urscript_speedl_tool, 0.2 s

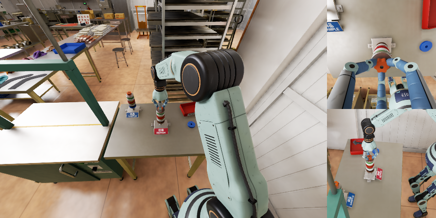R -21 521 516, 0 100 -1, 87 0 -50, 25, tips 0 -20 146, 18 11 146, -18 11 146. Base. Camera 718, 0 72 69, 100 0 0

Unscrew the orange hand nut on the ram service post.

speedl(in_tool([-0.001, 0.001, 0.002, 0.00, 0.00, -0.22]), a=5)
rq_move(239)
set_thumb([0.000, 0.072, -0.059])
set_index([-0.083, -0.047, -0.094])
set_middle([0.076, -0.045, -0.094])
set_base([0.000, 0.000, 0.00])
